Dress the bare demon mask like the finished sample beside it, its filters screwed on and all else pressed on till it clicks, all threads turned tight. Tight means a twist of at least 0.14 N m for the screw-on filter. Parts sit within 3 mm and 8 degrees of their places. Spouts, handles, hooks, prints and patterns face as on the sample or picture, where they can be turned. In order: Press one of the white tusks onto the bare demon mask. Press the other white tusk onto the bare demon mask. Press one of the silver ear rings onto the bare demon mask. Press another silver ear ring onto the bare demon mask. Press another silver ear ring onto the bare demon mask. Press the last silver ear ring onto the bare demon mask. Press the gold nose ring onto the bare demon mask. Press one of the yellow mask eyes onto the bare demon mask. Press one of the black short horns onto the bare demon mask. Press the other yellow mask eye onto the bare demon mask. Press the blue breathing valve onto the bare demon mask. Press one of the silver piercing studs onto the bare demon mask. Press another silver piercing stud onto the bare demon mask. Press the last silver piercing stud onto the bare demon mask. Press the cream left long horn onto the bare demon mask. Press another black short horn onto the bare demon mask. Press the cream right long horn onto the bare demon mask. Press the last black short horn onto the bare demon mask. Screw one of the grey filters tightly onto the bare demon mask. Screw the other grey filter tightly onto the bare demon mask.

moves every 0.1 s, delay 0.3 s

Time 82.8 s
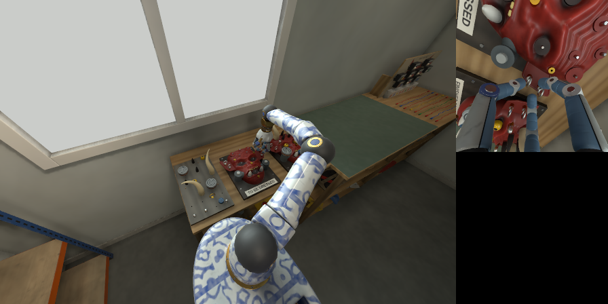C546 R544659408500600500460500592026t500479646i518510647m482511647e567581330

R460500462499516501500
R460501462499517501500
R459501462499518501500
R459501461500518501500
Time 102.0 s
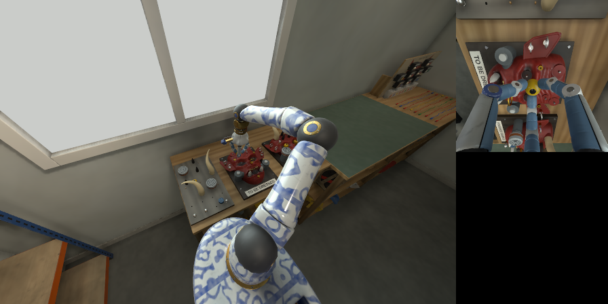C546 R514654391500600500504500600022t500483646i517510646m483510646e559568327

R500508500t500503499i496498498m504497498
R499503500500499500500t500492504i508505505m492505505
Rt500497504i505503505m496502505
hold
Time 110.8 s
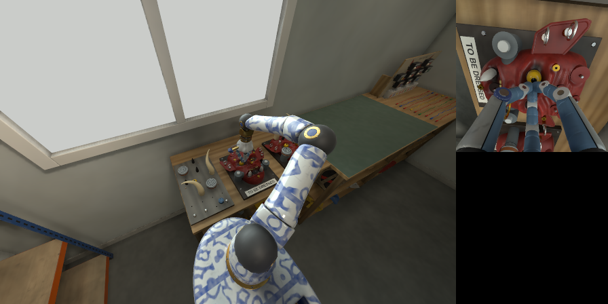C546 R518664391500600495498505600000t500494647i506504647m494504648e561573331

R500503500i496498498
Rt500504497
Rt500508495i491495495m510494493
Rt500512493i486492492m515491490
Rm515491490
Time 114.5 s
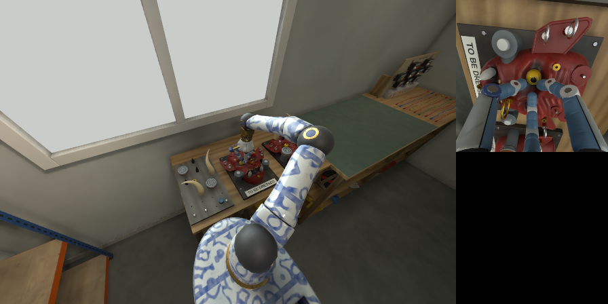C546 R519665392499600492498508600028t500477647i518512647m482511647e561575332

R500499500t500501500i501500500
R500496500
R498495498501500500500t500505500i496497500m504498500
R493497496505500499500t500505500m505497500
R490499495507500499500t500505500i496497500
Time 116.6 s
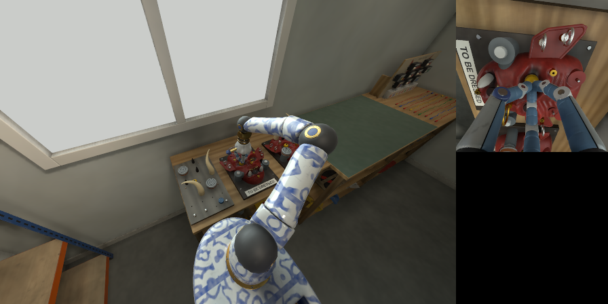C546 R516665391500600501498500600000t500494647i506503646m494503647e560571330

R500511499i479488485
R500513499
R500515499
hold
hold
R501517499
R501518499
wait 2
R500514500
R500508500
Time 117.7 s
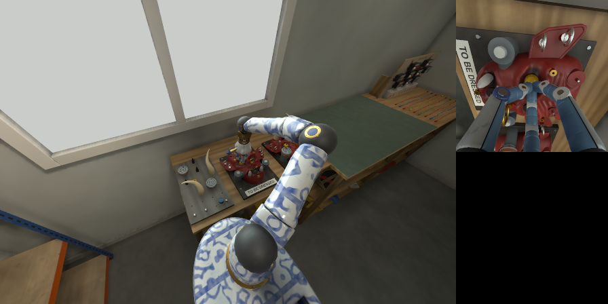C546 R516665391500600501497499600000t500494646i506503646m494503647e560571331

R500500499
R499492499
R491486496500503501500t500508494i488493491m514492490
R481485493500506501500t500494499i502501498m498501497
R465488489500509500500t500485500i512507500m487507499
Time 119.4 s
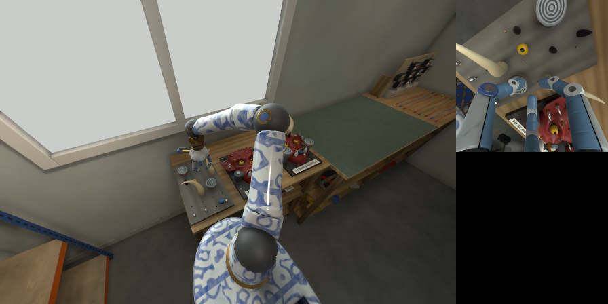C546 R459657371500600500556500583029t500477647i519511647m481511647e526560336

R473525492500509501500e483522515
R487522496500506501500e491517512
R495515498501504501500e498511508
R499508499
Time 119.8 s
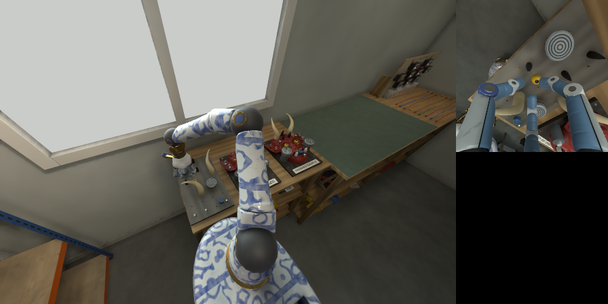C546 R439666364501600499573500568029t500477647i519511647m481511647e508567342

hold
hold
hold
R502509501500505500500e502508505
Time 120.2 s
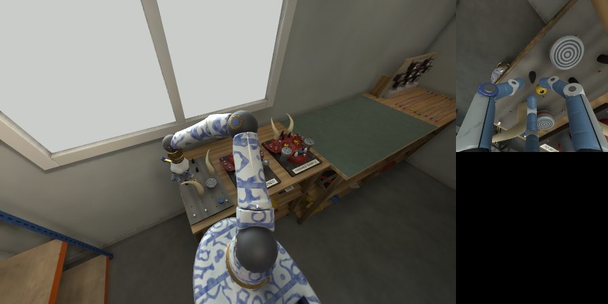C546 R438670364500600500575500566029t500477647i519511647m481511647e508570344

R502518501500509500500e502515509
R501522500500507500500e500516509
R500521499t500503500i497499500m503498500e497512506
R500517499t500505500i495498500m505497500
R501511500t500505500
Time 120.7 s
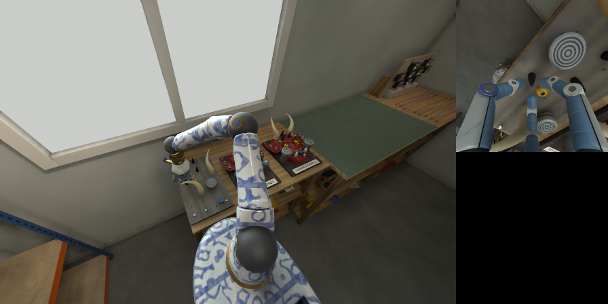C546 R438674364500600500579500561029t500477647i519511647m481511647e508573346

R500505500t500505500i496497500m505497500
Rt500505500i496497500m505497500
Rt500505500i496497500m505497500
Rt500501500i499500500m505497500
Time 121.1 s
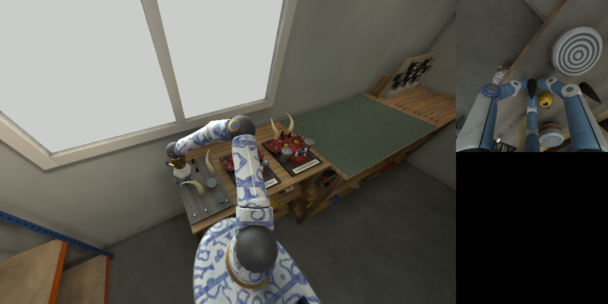C546 R438681364500600500581500559020t500482647i515509647m485509647e507577348

Rt500505497i494496496m507496496
Rt500509495i488493493m512493492
Rt500510495i487493493
hold
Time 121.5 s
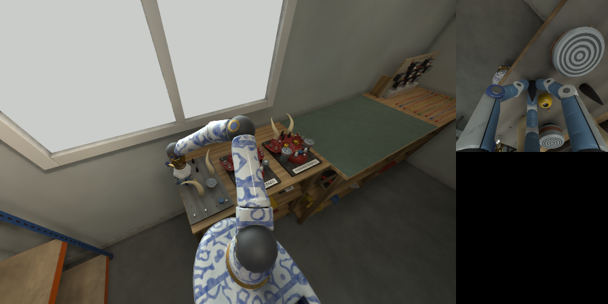C546 R438681364500600500581500559014t500485647i514508647m488507648e507577348

R500498500i488493494
R500492500
R501483500500499500500i489493494
R503470501500498500500
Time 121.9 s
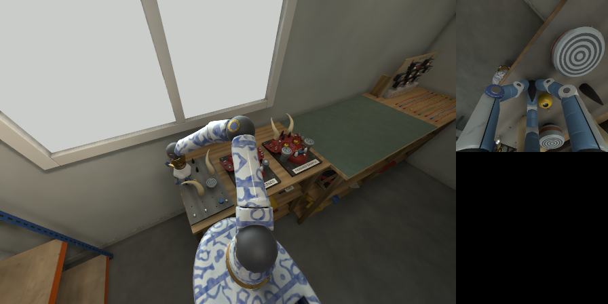C546 R438681364500600500581500559012t500486646i513507646m489506647e507577348

R507459504500497500500
R513455509499496500500i488493493m511493493
R521456514499496500500t500511495i486492492m513492492
R529462519500496500500t500512494i485491491m514491491
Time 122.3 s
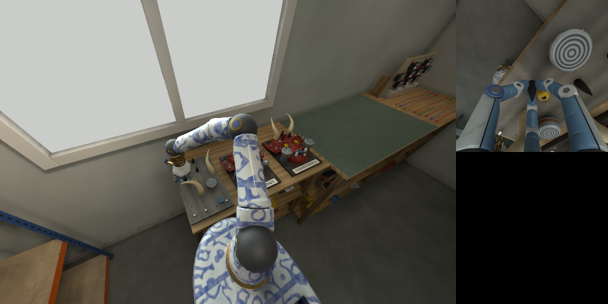C546 R439672365500600500580500561012t500486646i513507647m489506646e511571345

R536470523500495499500t500513493i484491490m515491490
R541479527500495499500
R543488529500495499500
R544495530500495500500
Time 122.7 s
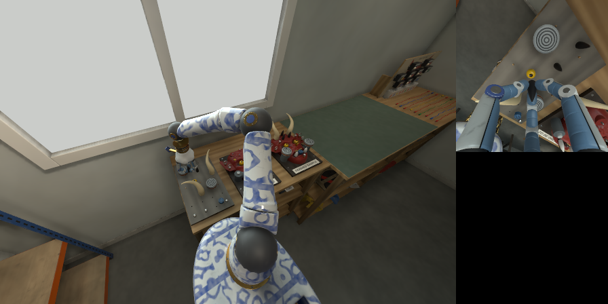C546 R449654371499600500576500565012t500486646i513507646m489506646e522564341

R544500530500494500500t500508496i489493494m510493494
R545504530500494499500
R545507529500495499500t500509496
R544508529500495499500
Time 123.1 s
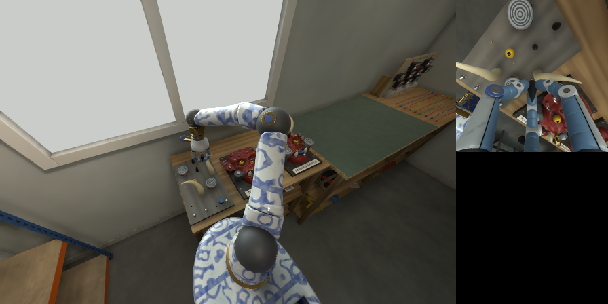C546 R465650382499600500571500570011t500486646i512507646m489506646e531565339

R544508529500495499500
R544508529500495500500e519518504
R544508529500495500500
R544509529501495499500i490493494
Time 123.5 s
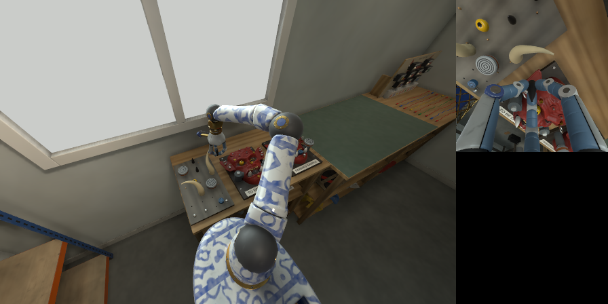C546 R486653396500600500564500577012t500485646i512507646m489506646e542571340

R541510527501496499500t500511495i488492493m512493493
R535510523501497499500t500512494i486491492m513492492
R528510518500498500500t500511495i488492493m511493493
R518509512500498500500t500512494i486491492m513492492
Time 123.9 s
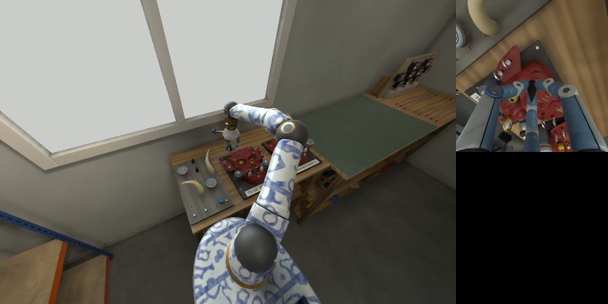C546 R502656407500600499559501581012t500485646i513507646m489506646e547577341

R510507507t500509495i490493494m510493494
R504504503
Rt500509496
hold
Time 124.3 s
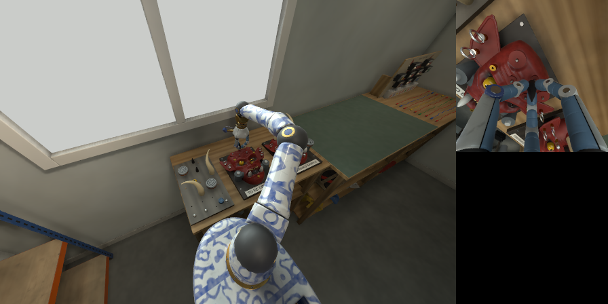C546 R514660415499600499556501583012t500486646i513507646m489506646e550583343

hold
R499502500
R498505500
R498506500
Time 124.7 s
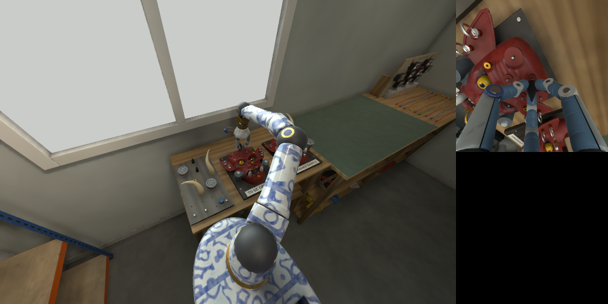C546 R515661416500600500555500583012t500485646i513507646m489506646e550584344

R499505500
R500504500
R500504500
R499504500
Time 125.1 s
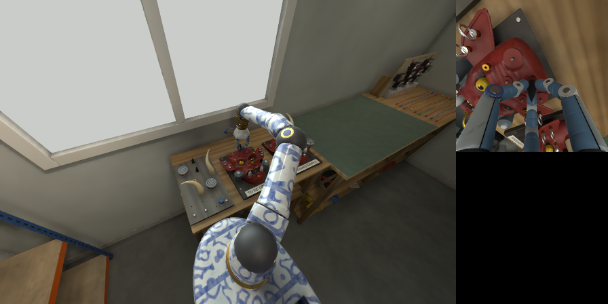C546 R515663416500600500556500583012t500485646i513507646m489506646e549585344

R499504500
hold
R500501500
hold
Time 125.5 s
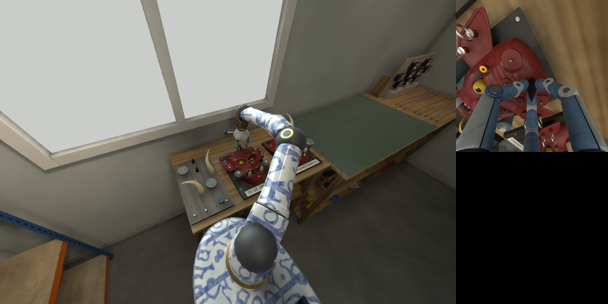C546 R514665416500600500556500583012t500485646i513507646m489506646e550586344

hold
R500504500t500512494i487492493m512492493
R500507499t500518490i480488487m519488487
R501510499t500520489i477486484m522486484
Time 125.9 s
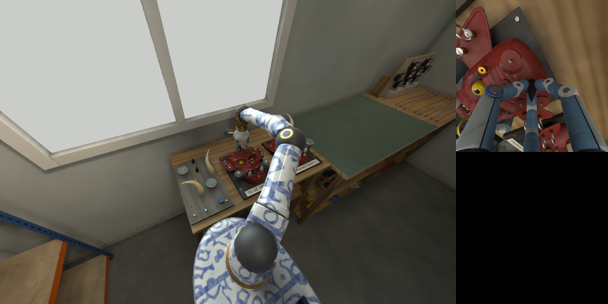C546 R514665416500600500556500583012t500485646i513507646m489506646e550586345

R501513500t500522487i474484481m525484481
R501514500t500523486i471483478m529484477
R500515500t500524485i470483476m530483476
hold
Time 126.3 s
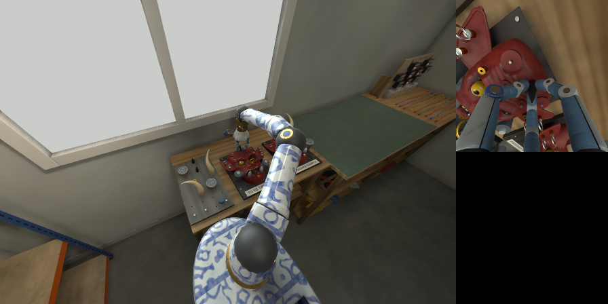C546 R514666416500600500556500583011t500486645i512507646m489506646e550587345

hold
R500510501
R501505500
R501502500
R500500500t500518490i477486484m523486483
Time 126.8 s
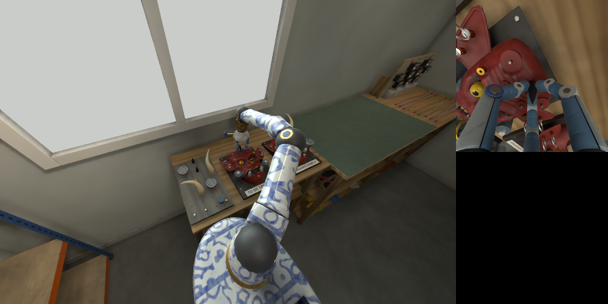C546 R514666417500600500556500583010t500487645i512507645m490506645e550587346

R500499500t500506497i491495496m509495496
Rt500499500i500501500m499500500
Ri501501500
Rt500499499i501501499m499501499
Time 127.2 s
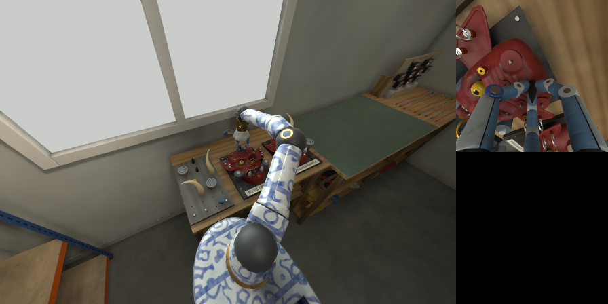C546 R514666416500600500556500583010t500487645i512507645m490506646e550586345

Rt500498499i501501499m499501499
Rt500497499i502501499m498501499
Rt500498500i502501500
Rm498501500
R500499500t500499501i502501501m496502501
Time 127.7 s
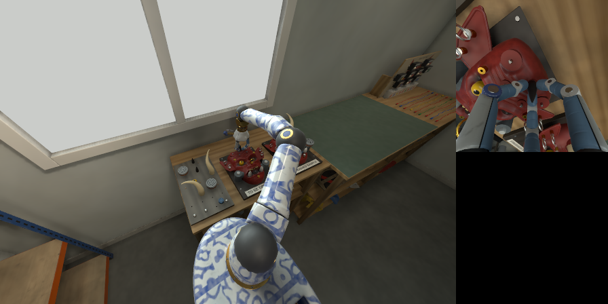C546 R514666416500600500555500583016t500484645i514509646m487508646e550586345

R500496500t500498501
R500487500500499500500t500498501
R498478498500496500500t500495501i504502501m496502501
R490470492500490500500t500492501i507503501m493504501
R481467486500485500500
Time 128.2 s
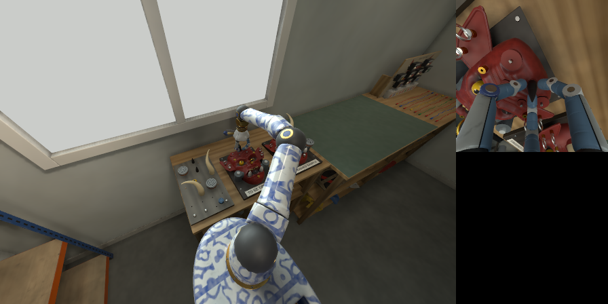C546 R514665416500600500555500583023t500481646i517510646m484510646e550586344

R470472478500480500500i504502500
R461481471500476500500
R457488468500473500500
R455494467499472500500
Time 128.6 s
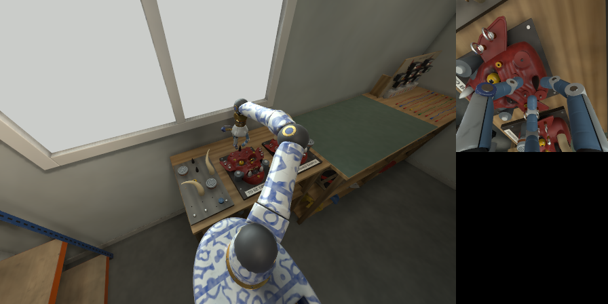C546 R510654413500600500544500590036t500474647i522513647m478513647e549580342

R455498467499471500500
R455500467499470500500e491500504
R455502467499469500500
R455504466499469501500
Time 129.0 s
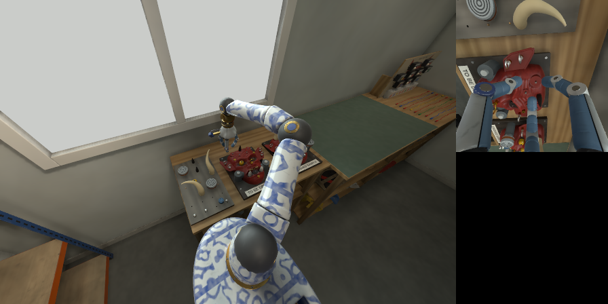C546 R491648398500600500502500600039t500472647i524514647m476514647e546573340

R455506467499470501500
R457510468500470500500
R458517469500471500500
R460524470499473500500e478516515
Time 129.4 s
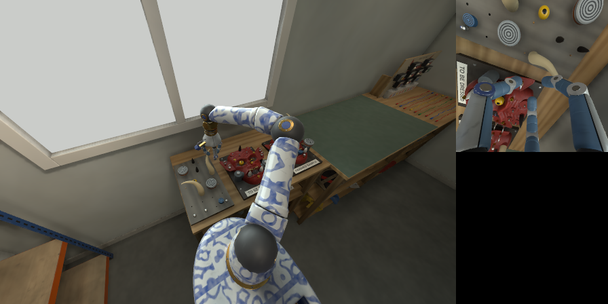C546 R474649385501600500463500593039t500472647i524514647m476514647e542573342

R467533475499476501500
R475540482500478501500
R486540489500484500500
R494536495500490500500
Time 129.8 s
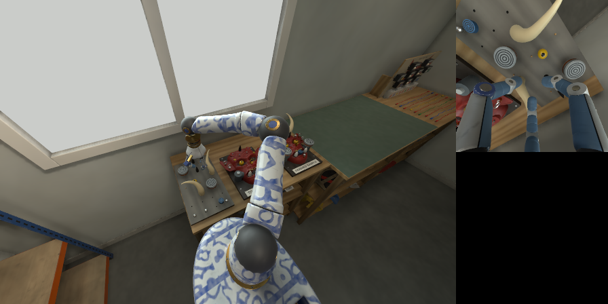C546 R455657371501600500425501566039t500472647i524514647m476514647e530579349

R499526499500495501500
R500516500
R500507500
hold
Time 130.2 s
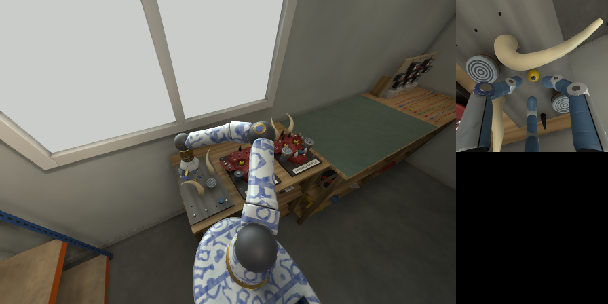C546 R449674366501600500413501548039t500472647i524514647m476514647e526587352

hold
hold
hold
R500504500500498500500
R499509501500496500500
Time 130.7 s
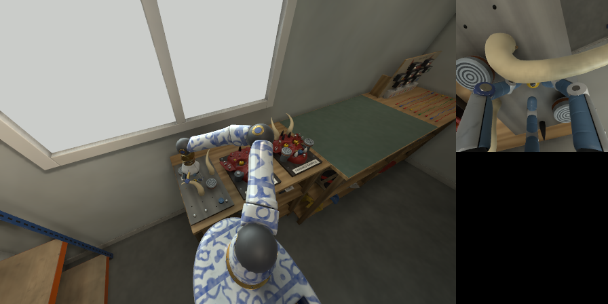C546 R449676366500600500412500548039t500472647i524514647m476514647e525588353

R499511501500496500500
R499510500t500503500i498499500m503498500
R500507500t500505500i496497500m505497500e497500500
R500505500t500505500
Rt500505500i496497500m505497500
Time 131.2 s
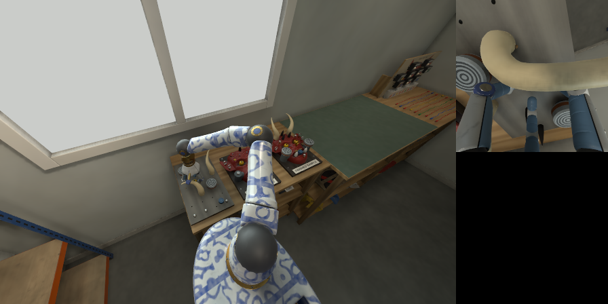C546 R449679367500600500410500544039t500472647i524514647m476514647e525590353

Rt500505500i495498500m505497500
Rt500505500i495498500m505497500
Rt500503500i498499500m503498500
Rt500504498i495497497m506496497
